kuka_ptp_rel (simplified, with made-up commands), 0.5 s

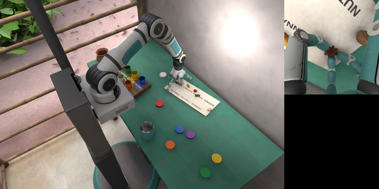R joints -11 63 87 0 30 -76, 616 112 14, 0 0 -100, 5 100 0, 24, tips 0 -22 133, 110 -36 132, 11 15 133, -11 15 133, -111 -36 131. Torso joints 890. Base. Camera -66 -694 1123, 28 59 -76, 86 -51 -9

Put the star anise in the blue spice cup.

PTP_REL {A1 -0.43, A2 -5.14, A3 3.86, A4 -0.01, A5 1.26, A6 0.44}
GRIP(8.7)
SET_thumb({thumb_x 0.0, thumb_y 0.3, thumb_z -0.7})
SET_index({index_x -10.7, index_y 3.5, index_z 9.0})
SET_middle({middle_x -1.0, middle_y -0.3, middle_z 0.2})
SET_ring({ring_x -0.2, ring_y 0.2, ring_z 0.1})
SET_little({little_x 9.9, little_y 2.9, little_z 7.5})
